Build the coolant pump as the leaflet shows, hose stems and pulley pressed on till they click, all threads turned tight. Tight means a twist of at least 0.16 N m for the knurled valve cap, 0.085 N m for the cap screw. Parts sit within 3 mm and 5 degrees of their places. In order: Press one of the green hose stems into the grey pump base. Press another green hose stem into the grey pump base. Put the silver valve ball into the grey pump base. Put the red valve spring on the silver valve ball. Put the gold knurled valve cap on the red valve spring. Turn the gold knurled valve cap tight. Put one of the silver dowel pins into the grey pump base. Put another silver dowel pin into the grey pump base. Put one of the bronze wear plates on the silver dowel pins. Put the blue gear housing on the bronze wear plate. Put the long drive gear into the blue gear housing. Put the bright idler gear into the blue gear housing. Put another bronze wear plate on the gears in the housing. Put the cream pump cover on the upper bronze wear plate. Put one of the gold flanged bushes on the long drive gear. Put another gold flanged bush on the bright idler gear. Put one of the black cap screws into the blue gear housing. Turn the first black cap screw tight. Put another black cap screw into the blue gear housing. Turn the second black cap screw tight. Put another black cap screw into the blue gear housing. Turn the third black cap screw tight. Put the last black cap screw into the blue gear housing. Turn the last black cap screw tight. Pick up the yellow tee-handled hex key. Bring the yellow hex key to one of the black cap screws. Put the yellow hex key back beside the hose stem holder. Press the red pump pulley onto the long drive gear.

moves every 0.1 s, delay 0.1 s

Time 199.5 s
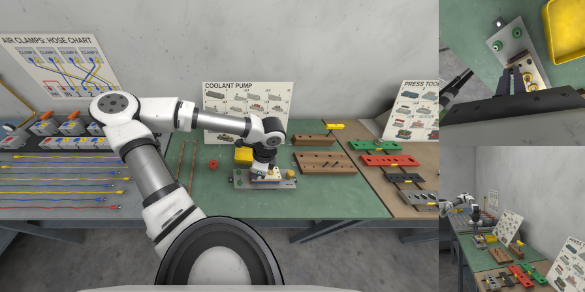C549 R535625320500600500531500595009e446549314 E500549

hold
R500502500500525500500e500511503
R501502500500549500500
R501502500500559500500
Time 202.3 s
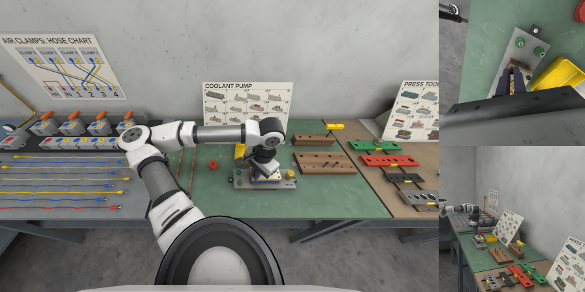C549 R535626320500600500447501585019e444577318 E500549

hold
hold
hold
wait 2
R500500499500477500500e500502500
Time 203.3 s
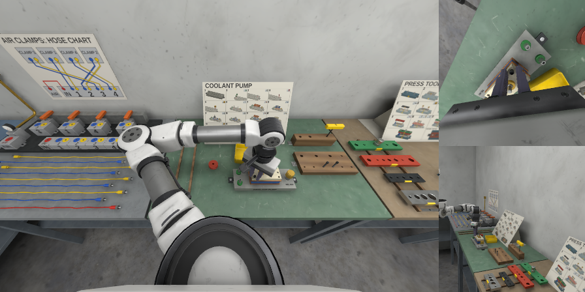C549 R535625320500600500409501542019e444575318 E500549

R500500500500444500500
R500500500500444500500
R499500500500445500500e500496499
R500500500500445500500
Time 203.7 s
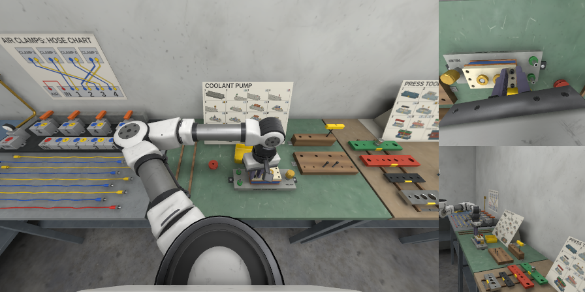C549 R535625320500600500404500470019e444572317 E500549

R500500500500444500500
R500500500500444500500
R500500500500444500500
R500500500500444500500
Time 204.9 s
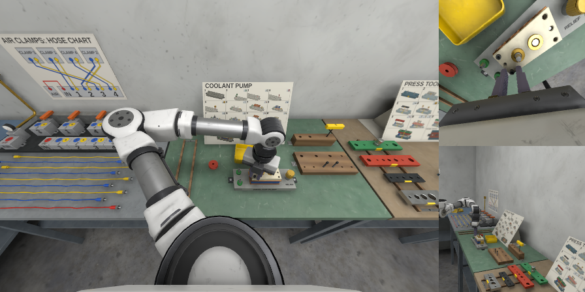C549 R535625320500600500594500466019e444560316 E500549

R500500500500444500500e501490498
R500499500500444500500
R500500500500447500481
R500500500500461500500
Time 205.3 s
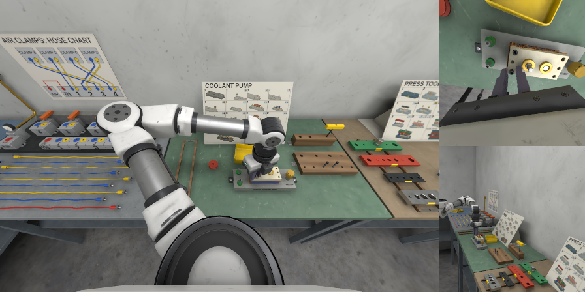C549 R535625320500600500583500556019e445554315 E500549

R500500500500481500500
R500500500500514500500
R500500500500544500500e499513503
R500500500500557500500
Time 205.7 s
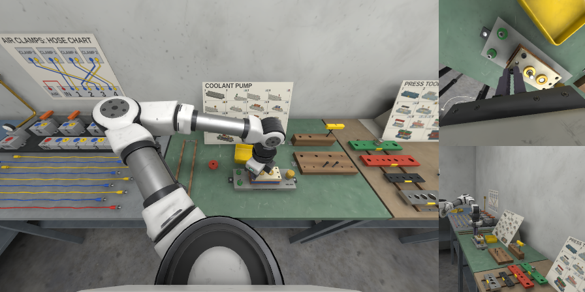C549 R535625320500600500580500561009e445555315 E500549

R500500500500559500500
R500500500500560500500
R500500500500560500500e497514502
R500500500500560500500
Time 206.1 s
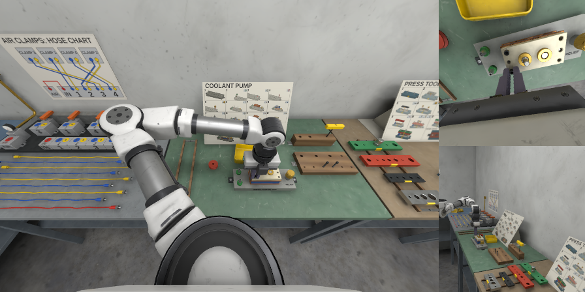C549 R535625320500600500597500477009e444560316 E500549

R500500500500560500500
R500500500500560499500
R500500500500560499500
R500500500500559500500e500513502
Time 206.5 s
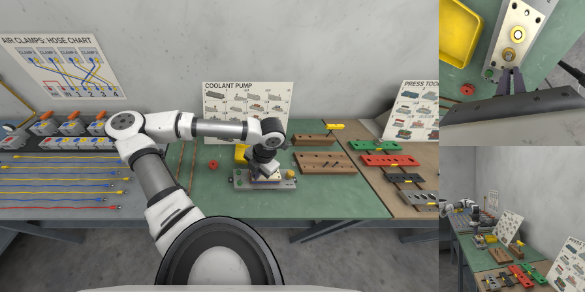C549 R535625320501600500543500410009e444565317 E500549

R500500500500559500500
R500500500500560500500
R499500500500560500500
R499500500500560500500
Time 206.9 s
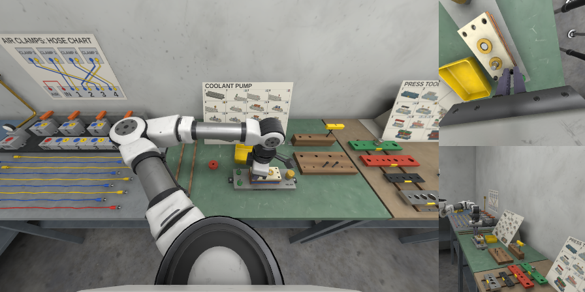C549 R535625320501600500456500410009e444570317 E500549

R500500500500560500500e499511501
R500500501500560500500
R500500501500559500500
R500500501500559500500
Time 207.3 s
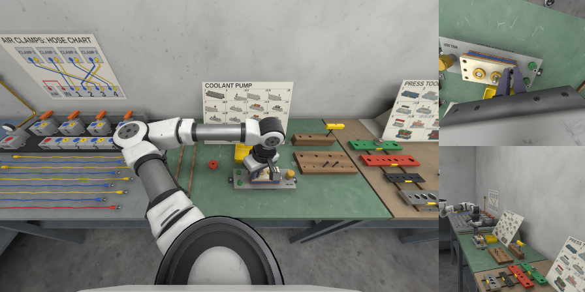C549 R535625320501600499403500477009e444573318 E500549

R500500501500560500500
R500500501501560500500
R500500501501560499500e501510500
R500500501500560500500
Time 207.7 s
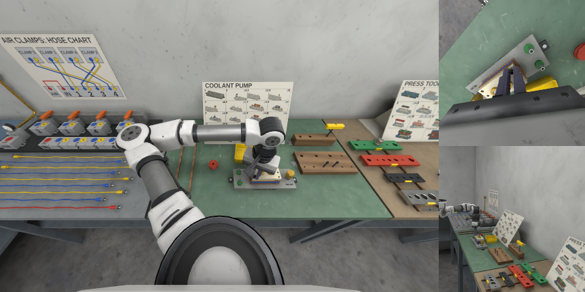C549 R535625320500600500421500562009e444576318 E500549

R500500501500557500511
R500500501500541500500
R500500501501524500500
R500500501501511500500
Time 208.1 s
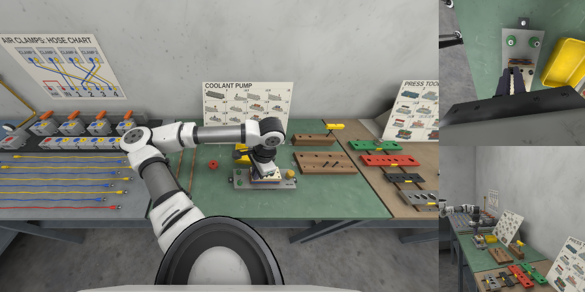C549 R535625320500600499476501597009e445578318 E500549

hold
hold
hold
hold
R500500500500475500500
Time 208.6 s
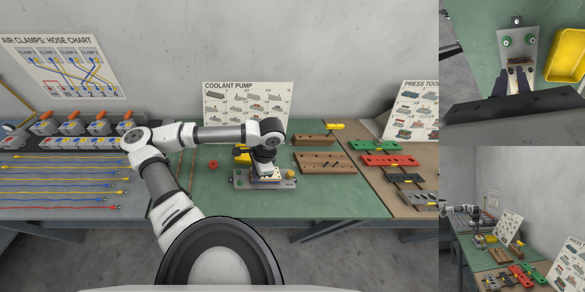C549 R535625321500600500486500599020e445578318 E500549

R500500500500451500500
R500500500500441500500e498496500
R500500500500440499500
R500499500500440499500
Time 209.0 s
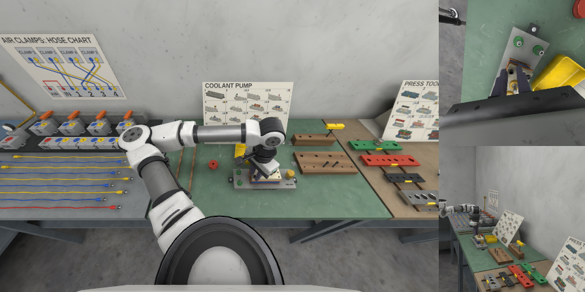C549 R535625321500600500434500575020e445576318 E500549

R500499500500441500500
R500500499499441500500e499495499
R500500500499440500500
R500500500500440500500
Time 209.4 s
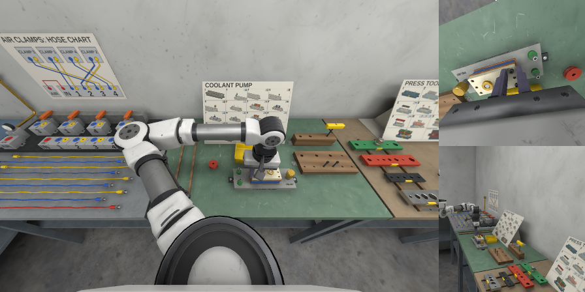C549 R535624320501600500400501496020e444572318 E500549

R500500500500440500500e499492499
R500500499500440500500
R500500500500440500500
R500500500500441500500
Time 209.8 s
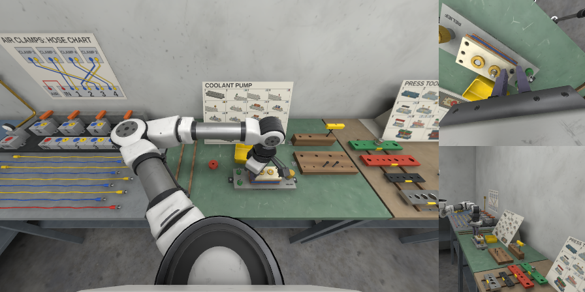C549 R535625320501600500450500414020e444568317 E500549

R500500500500441500500e499493499
R500500500500440500500
R500500500500440500500
R500500500500440500500
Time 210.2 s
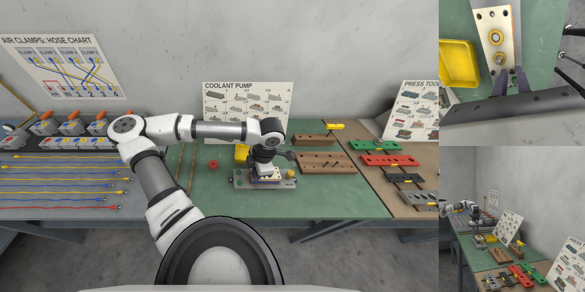C549 R535625320501600500536500407020e444564317 E500549

R500500500500440500500
R500500500500441500500
R500500500500441500500e502491499
R500500500500440500500
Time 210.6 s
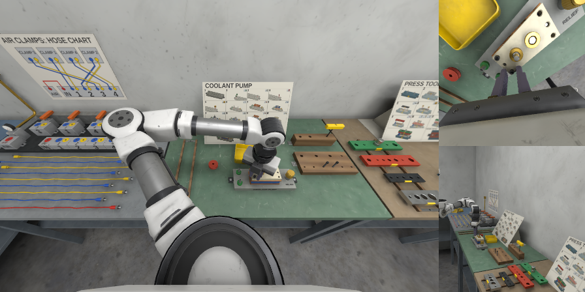C549 R535625320500600500595500469020e444559316 E500549

R500500500500440500500
R500500500500440500500
R500500500500443500480
R500500500500459500500
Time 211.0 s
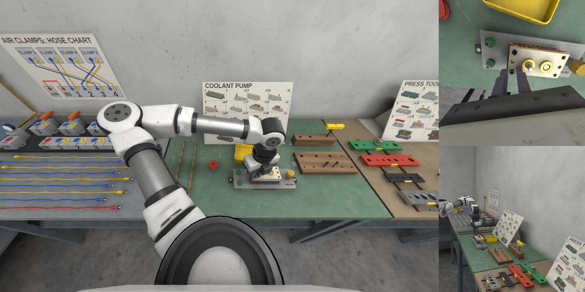C549 R535625320500600500589500545020e445555315 E500549

R500500501500480500500
R500500500500514500500e499507501
R500500500500544500500
R500500500500557500500
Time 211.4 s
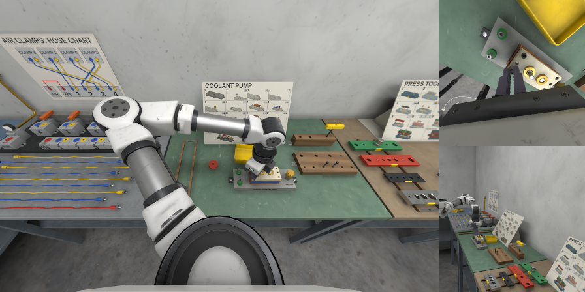C549 R535625320500600500580500560009e445555315 E500549

R500500500500559500500
R500500500500560500500
R500500500500560500500e497514502
R500500500500560500500
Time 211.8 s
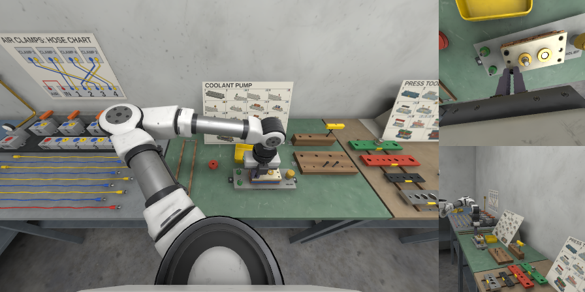C549 R535625320500600500597500476009e444560316 E500549

R500500500500560500500
R500500500500560500500
R500500500500560500500e497513501
R500500500500559500500
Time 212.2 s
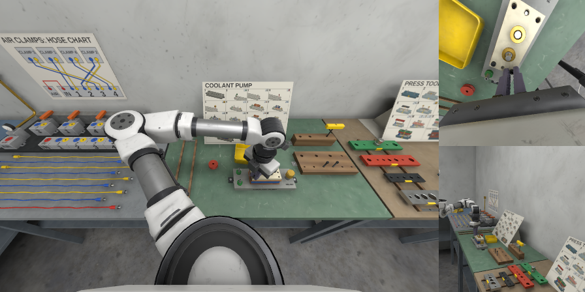C549 R535625320500600500552500415009e444564317 E500549

R499500500500559500500
R499500500500560500500
R499500500500560500500
R499500500500560500500e501511501
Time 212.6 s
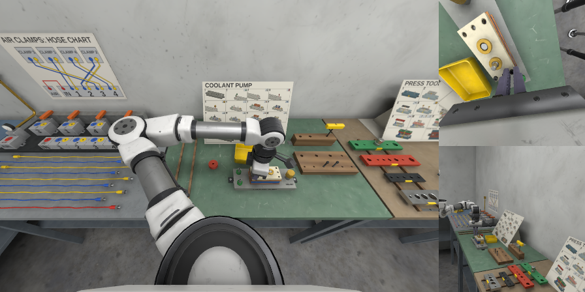C549 R535625320501600500456501410009e443569317 E500549

R500500500500560500500
R500500501500560500500
R500500501500559500500
R500500501500559500500
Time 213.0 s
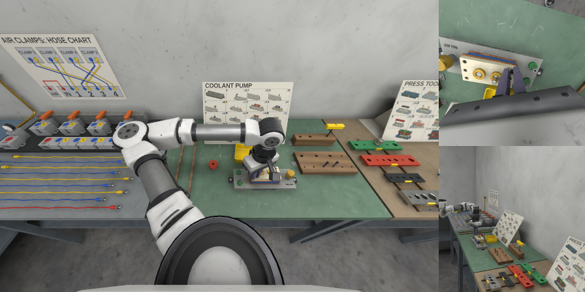C549 R535625320501600499402501478009e444573317 E500549

R500500501501560500500e502510502
R500500501501560500500
R500500501500560500500
R500500501500560500500
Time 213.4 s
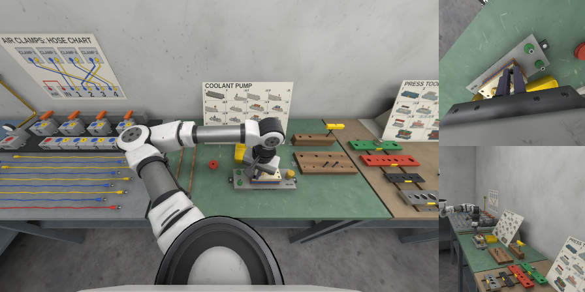C549 R535625320500600499422501562009e444577318 E500549

R500500501501557500510
R500500501501541500500
R500500501500524500500
R500500501500511500500
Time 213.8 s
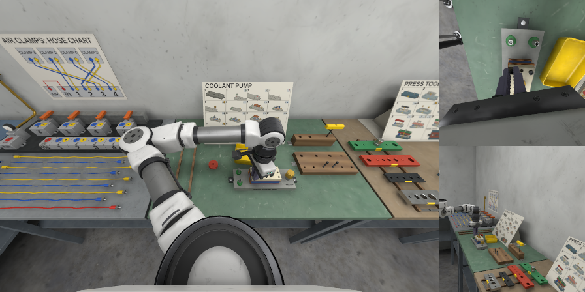C549 R535625320500600500481500598009e445578318 E500549

hold
hold
hold
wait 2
R500500500500477500500e500502500
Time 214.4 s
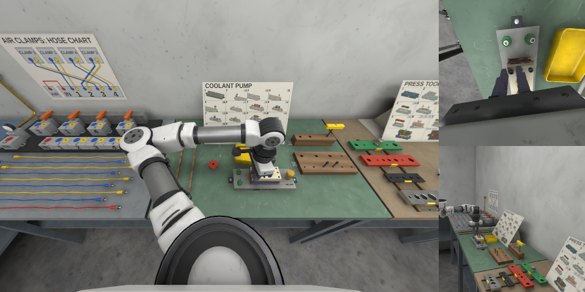C549 R535625321500600500487500599019e445578318 E500549

R500500500500454500500
R500499500500446500500
R500499500500445500500
R500500500500445500500
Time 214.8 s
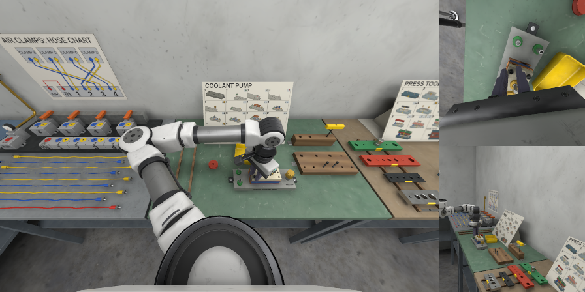C549 R535625321500600500430500572019e444576318 E500549

R500500500500445500500
R500500499500445500500
R500500499500445500500e498495499
R500500500500445500500
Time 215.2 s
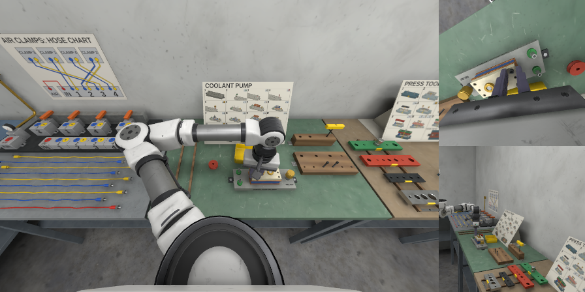C549 R535625320500600500400500508019e444573318 E500549

R500500500500445500500
R500500500500445500500
R500500500500445500500
R500500500500445500500e498495499
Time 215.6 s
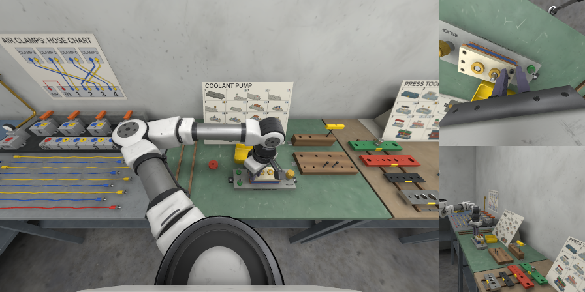C549 R535625320500600500434500425019e444569317 E500549

R500500500500444500500
R500500500500445500500
R500500500500445500500
R500500500500445500500
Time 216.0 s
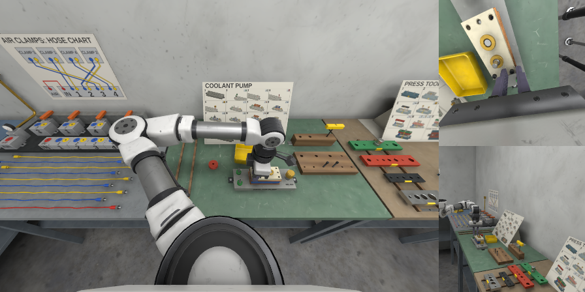C549 R535625320500600500510500401019e444566317 E500549

R500500500500445500500
R500499500500445500500e501493499
R500499500500445500500
R500500500500445500500
